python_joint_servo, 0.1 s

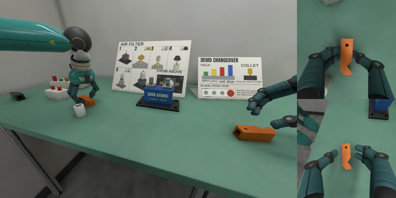R joints 66 38 -38 66 101 -94 9, 509 -101 75, -28 59 -76, 91 42 0, 41, tips 0 -30 145, 12 28 146, -12 28 146. L joints 31 78 -27 107 -120 96 23, 398 493 25, 4 34 -94, 99 -13 -1, 24, tips 0 20 145, 12 -20 146, -12 -20 146. Torso joints 480. Base. Head 30 26. Camera 188 46 216, 78 45 -43, 50 -87 0
right.servo_j([1.147, 0.665, -0.658, 1.157, 1.757, -1.641, 0.165])
right.gripper.move(0.041)
right.move_thumb(0.000, -0.030, 0.145)
right.move_index(0.012, 0.028, 0.146)
right.move_middle(-0.012, 0.028, 0.146)
left.servo_j([0.535, 1.353, -0.467, 1.872, -2.100, 1.678, 0.406])
left.gripper.move(0.024)
left.move_thumb(0.000, 0.020, 0.145)
left.move_index(0.012, -0.020, 0.146)
left.move_middle(-0.012, -0.020, 0.146)
torso.move(0.480)
base.move(0.000, 0.000, 0.000)
head.move(0.525, 0.449)

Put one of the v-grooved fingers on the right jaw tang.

right.servo_j([1.146, 0.665, -0.658, 1.158, 1.757, -1.641, 0.165])
right.gripper.move(0.042)
right.move_thumb(0.000, -0.029, 0.145)
right.move_index(0.012, 0.029, 0.147)
right.move_middle(-0.012, 0.029, 0.147)
left.gripper.move(0.007)
left.move_thumb(0.000, -0.007, 0.132)
left.move_index(0.012, 0.000, 0.138)
left.move_middle(-0.012, 0.000, 0.138)
